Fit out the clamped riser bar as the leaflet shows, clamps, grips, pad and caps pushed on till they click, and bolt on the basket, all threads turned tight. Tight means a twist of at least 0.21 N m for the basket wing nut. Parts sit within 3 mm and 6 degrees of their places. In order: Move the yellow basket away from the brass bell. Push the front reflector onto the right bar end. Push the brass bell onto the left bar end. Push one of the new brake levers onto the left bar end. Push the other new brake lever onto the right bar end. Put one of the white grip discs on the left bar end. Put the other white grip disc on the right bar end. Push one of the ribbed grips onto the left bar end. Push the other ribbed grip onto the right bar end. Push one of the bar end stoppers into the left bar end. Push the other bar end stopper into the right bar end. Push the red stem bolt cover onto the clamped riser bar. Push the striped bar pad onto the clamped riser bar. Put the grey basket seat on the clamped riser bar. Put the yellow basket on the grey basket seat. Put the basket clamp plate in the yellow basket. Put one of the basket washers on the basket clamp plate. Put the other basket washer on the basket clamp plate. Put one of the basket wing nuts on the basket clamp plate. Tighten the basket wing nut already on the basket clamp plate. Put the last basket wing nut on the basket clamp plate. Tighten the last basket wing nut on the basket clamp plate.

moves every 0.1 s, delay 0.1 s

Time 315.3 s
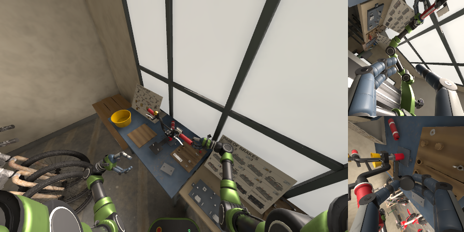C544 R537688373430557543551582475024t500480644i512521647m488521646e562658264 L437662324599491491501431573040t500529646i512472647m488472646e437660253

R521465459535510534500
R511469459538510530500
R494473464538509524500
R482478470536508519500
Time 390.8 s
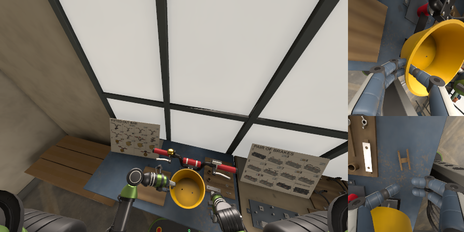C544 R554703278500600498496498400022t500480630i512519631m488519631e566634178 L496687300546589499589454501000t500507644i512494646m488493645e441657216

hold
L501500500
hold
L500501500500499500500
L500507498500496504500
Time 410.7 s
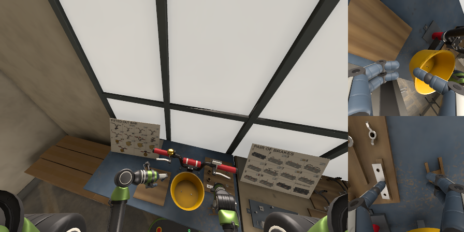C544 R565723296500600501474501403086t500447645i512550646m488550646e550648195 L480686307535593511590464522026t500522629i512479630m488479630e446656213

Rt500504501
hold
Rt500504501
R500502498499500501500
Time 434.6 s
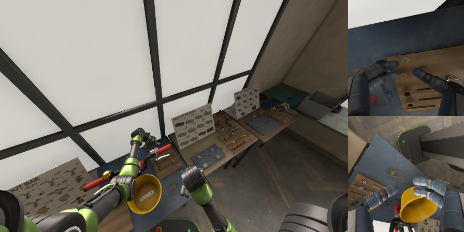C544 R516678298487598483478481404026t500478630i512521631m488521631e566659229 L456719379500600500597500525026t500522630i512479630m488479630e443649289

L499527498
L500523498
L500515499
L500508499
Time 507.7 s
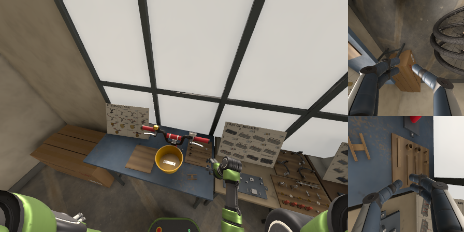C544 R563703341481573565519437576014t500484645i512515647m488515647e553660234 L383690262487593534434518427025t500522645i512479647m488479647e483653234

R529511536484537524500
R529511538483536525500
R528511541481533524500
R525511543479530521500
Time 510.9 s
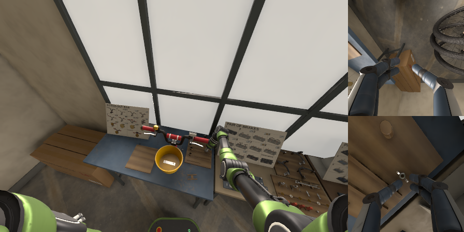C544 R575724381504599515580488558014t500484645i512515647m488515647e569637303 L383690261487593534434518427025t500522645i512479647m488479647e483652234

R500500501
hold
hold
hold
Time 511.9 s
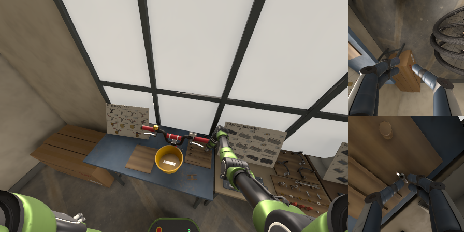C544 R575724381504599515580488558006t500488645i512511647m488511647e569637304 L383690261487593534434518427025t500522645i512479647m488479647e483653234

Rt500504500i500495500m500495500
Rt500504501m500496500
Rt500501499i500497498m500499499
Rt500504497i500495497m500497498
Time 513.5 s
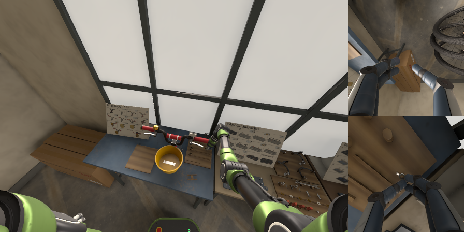C544 R575718381504599515580488558000t500493645i512506647m488503645e569639301 L383690261487593534434518427025t500522645i512479647m488479647e483652234

hold
hold
R499498493507489504500
R499498487514477508500
R498497480521467511500
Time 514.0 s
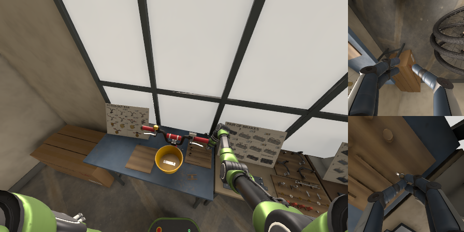C544 R575718381503599516579488560000t500493645i512506647m488503645e569639301 L383690261487593534434518427025t500522645i512479647m488479647e483652233

R497496476525463510500
R495495474527462508500
R492494472527461505500
R488491471527461502500
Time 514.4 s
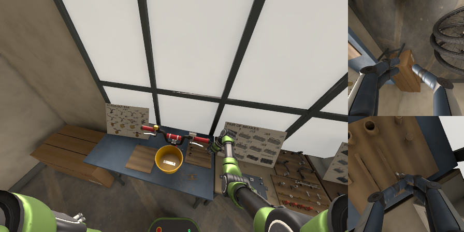C544 R574717376483592537556478580000t500493645i512506647m488503645e569648287 L382690261487593534434518427025t500522645i512479647m488479647e483653234

R484488469526460498500
R480485468525460496500
R477482468524459493500
R474480468523459491500
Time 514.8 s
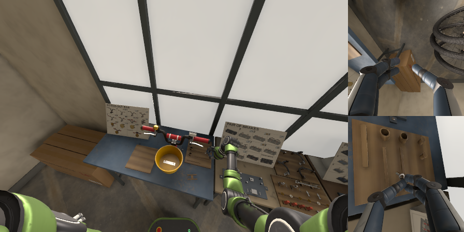C544 R569714367464579550521455587000t500493645i512506647m488503645e566655273 L382690262487593534434518427025t500522645i512479647m488479647e483653234

R472478469522459489500
R471476471520458488500
R469474473518458486500
R468473475516457485500
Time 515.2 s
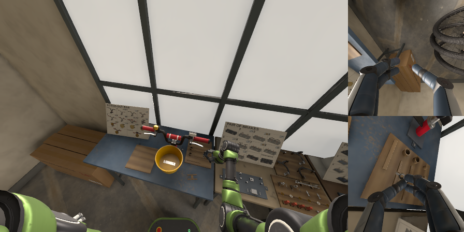C544 R561707358450571549480435574000t500493645i512506647m488503645e561659261 L383690262487593534434518427025t500522645i512479647m488479647e483653234

R466473476515457484500
R465473478513457484500
R464473480512457483500
R462473483509457483500
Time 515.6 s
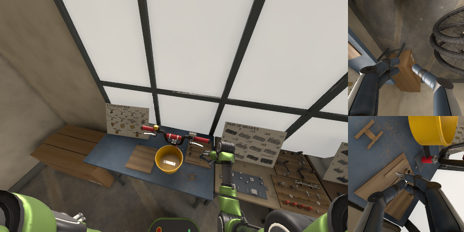C544 R551699351442573537442432544000t500493645i512506647m488503645e558660255 L383690262487593534434518427025t500522645i512479647m488479647e483653234

R460473486508457482500
R458474489506457481500
R456475491505457480500
R453476494504457479500
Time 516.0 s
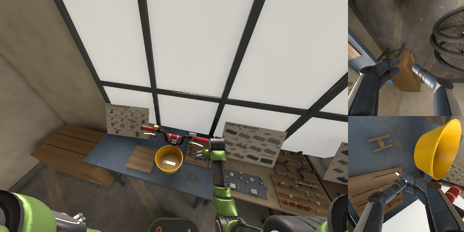C544 R539692346445581518418443506000t500493645i512506647m488503645e556660255 L383690262487593534434518427025t500522645i512479647m488479647e483653234

R449477496503458479500
R445480499502458478500
R441485501501460476500
R438495503499462475500
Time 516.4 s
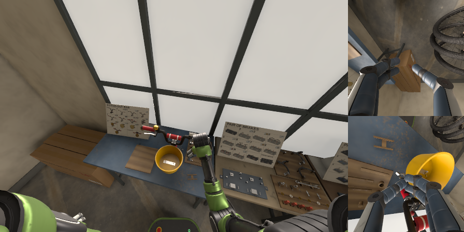C544 R525685344461592499414463465000t500493645i512506647m488503645e551659261 L383690262487593534434518427025t500522645i512479647m488479647e483653234

R436507504498467474500
R442524506497474478500
R450539506497483483500
R462549507498490490500i500493497m500498499
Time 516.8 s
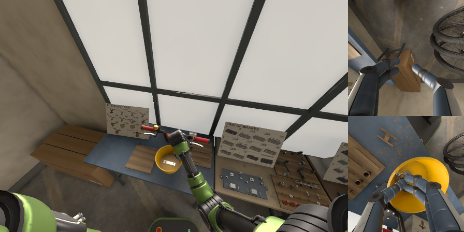C544 R507686346489599487425483435000t500493645i512506647m488503645e540655270 L383690262487593534434518427025t500522645i512479647m488479647e483653234

R472550506
R483538503
R491522501500500500500
hold
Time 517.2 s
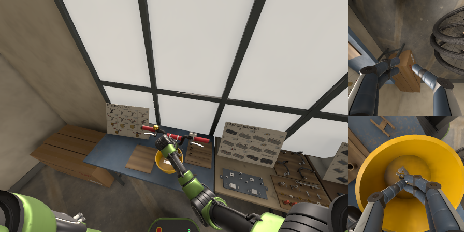C544 R497700348499599485430489429000t500493645i512505647m488503645e534653274 L383690262487593534434518427025t500522645i512479647m488479647e483653234

hold
hold
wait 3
R502499499
hold
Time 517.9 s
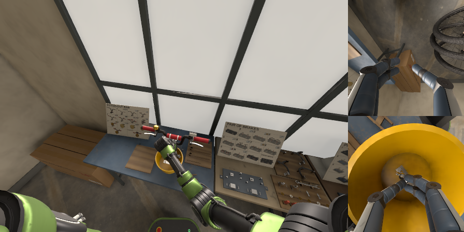C544 R496703348499599485430488430000t500493645i512505647m488503645e534653274 L383690262487593534434518427025t500522645i512479647m488479647e483653234

hold
hold
R501500500
hold
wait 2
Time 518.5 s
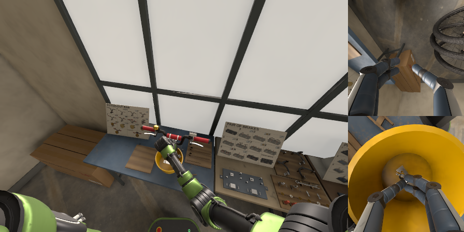C544 R497703348499599485430488430000t500493645i512505647m488503645e534653274 L383690262487593534434518427025t500522645i512479647m488479647e483653234

R500508498503500500500
R499516496505500500500
R500517496505500500500
R500512497
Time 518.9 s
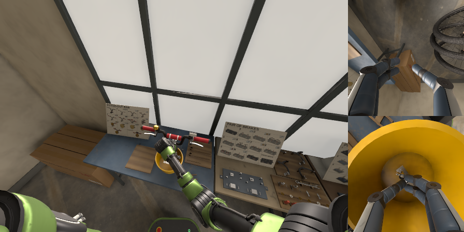C544 R496706348499599487430490429000t500493645i512505647m488503645e534653273 L383690262487593534434518427025t500522645i512479647m488479647e483653234

hold
hold
R501500499501500500500
hold
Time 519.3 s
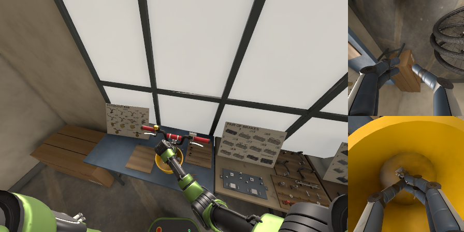C544 R496708347499599489430492429000t500493645i512505647m488503645e535654271 L383690262487593534434518427025t500522645i512479647m488479647e483653234

hold
hold
R500500499
R500502499500500501500
R500504499
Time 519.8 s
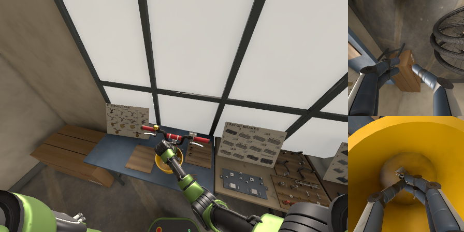C544 R496708347499599490430492429000t500493645i512505647m488503645e535654271 L383690262487593534434518427025t500522645i512479647m488479647e483653234

R500505499
R501504499
hold
R501501499
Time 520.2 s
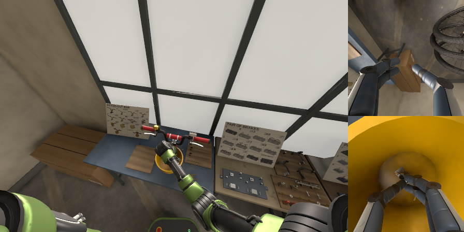C544 R496709347498599490430492429000t500493645i512505647m488503645e535654271 L383690262487593534434518427025t500522645i512479647m488479647e483653234

hold
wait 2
R500501499
R500502499
hold
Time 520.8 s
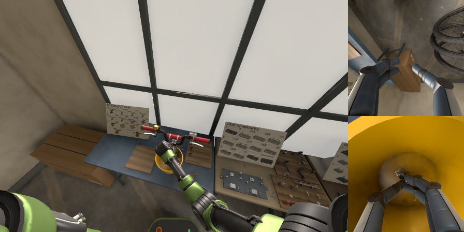C544 R496710347498599490430492429000t500493645i512505647m488503645e535654271 L383690262487593534434518427025t500522645i512479647m488479647e483653234

R501501499
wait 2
Rt500502500i500497499m500499500
Rt500499500i500499500m500499500
Rt500498500i500502500m500502500
Rt500497500i500503500m500503500
Rt500496500i500504500m500505500
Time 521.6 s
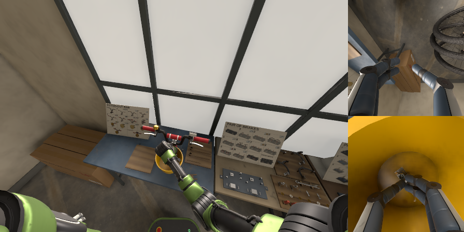C544 R496710347498599490430492429000t500492645i512507647m488504645e535654271 L383690262487593534434518427025t500522645i512479647m488479647e483653234

Rt500491501i500510500m500510501
Rt500484501i500514500m500514501
Rt500484500i500511500m500513501
R500499499t500493500
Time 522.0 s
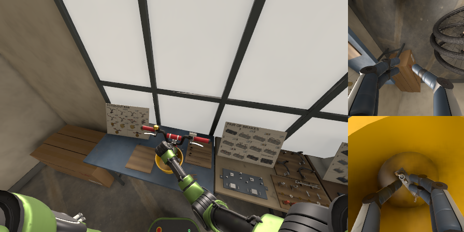C544 R496711347498599490430492429019t500480646i512517647m488514646e536654271 L383690262487593534434518427025t500522645i512479647m488479647e483653234

Rt500501500
Rt500503500
hold
hold
R501496498494499503500
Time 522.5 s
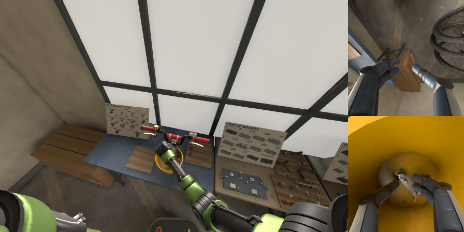C544 R496710347498599490430492429026t500478645i512521647m488521647e535654271 L383690262487593534434518427025t500522645i512479647m488479647e483653234

R502493498489498505500
R505493497488498503500
R508496496490499498500
R510498494492500494500
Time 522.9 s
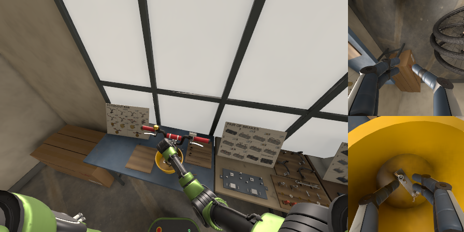C544 R497709347495598481431483429026t500478645i512521647m488521647e535653273 L383690262487593534434518427025t500522645i512479647m488479647e483653234

R510499492493500493500
R508499490492500494500
R505499489492500496500
R502499488491501498500
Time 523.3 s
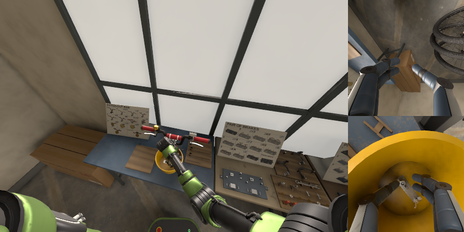C544 R500709344502596473430482431027t500477645i512521647m488521647e534652275 L383690262487593534434518427025t500522645i512479647m488479647e483653234

R500499487490501501500t500501500
R497499487491501503500
R494498488492500505500t500502500
R491498491494500507500t500503500
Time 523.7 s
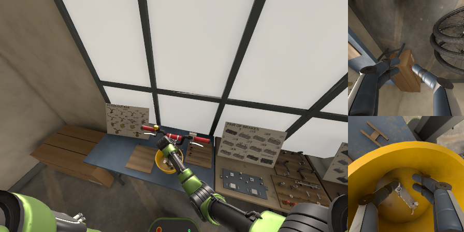C544 R499709341501593464430475433028t500476646i512521647m488521647e533651277 L383690261487593534434518427025t500522645i512479647m488479647e483653233

R489498494496500509500
R488498497498501510500t500504499
R489498500500501510500t500505499
R489498503503501509500
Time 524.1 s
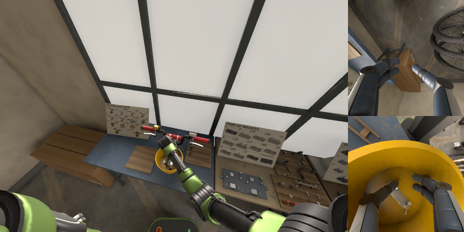C544 R496708339493591460432466435028t500476646i512521647m488521647e534651277 L383690262487593534434518427025t500522645i512479647m488479647e483653234

R490499506505500508500t500504499
R492499508508500507500
R494500511509500505500
R498501512510500502500t500499500
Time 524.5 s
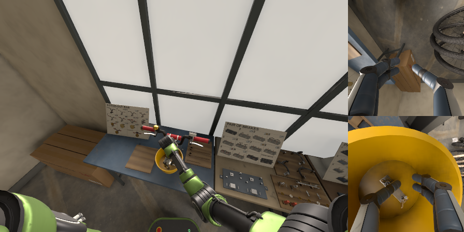C544 R493708341485592464435464434022t500481645i512521647m488521647e535652276 L383690262487593534434518427025t500522645i512479647m488479647e483653234

R500501513510500500500
R504501511510500497500t500496501
R507502510509500495500t500495501
R510502508507500493500t500494502
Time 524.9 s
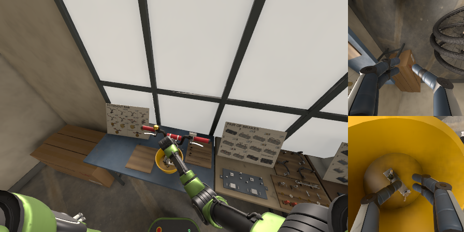C544 R493708345486595473434471430021t500483644i512521647m488521647e536653275 L383690262487593534434518427025t500522645i512479647m488479647e483653234

R512502505505501491500t500493502
R513502501502501490500t500493502
R514501498499501490500t500493502
R513501495497500491500t500494501
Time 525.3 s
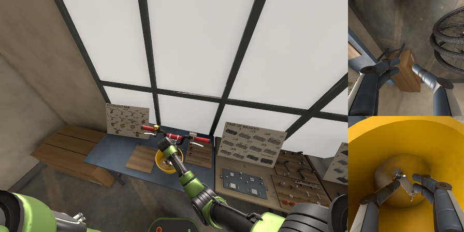C544 R496709346494597478432480430025t500479645i512521647m488521647e535653274 L383690262487593534434518427025t500522645i512479647m488479647e483653234

R511500493495500492500
R509500490493500494500
R506499488491501496500
R503499487490501498500t500501500
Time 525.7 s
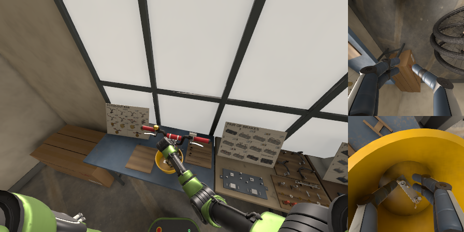C544 R500709344502596473430482431031t500473646i512521647m488521647e534652275 L383690262487593534434518427025t500522645i512479647m488479647e483653234

R499498487490501500500t500503500
R496498487491500503500t500505499
R493498489492500505500t500505499
R492498491494500508500t500506499
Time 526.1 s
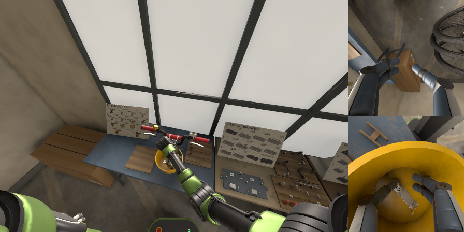C544 R499709340501593463430475433030t500474646i512521647m488521647e533651277 L383690261487593534434518427025t500522645i512479647m488479647e483653234

R490498494496501509500t500506499
R489498497498501510500t500506499
R488498500501501510500t500506498
R489498503503500509500
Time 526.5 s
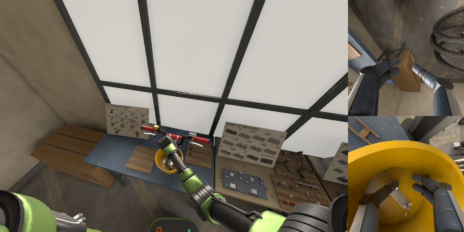C544 R496708339493591459432466435027t500477646i512521647m488521647e534651277 L383690262487593534434518427025t500522645i512479647m488479647e483653234

R490499506506500508500t500505499
R492499509508500507500
R494500511509500505500t500501500
R497501512510500502500
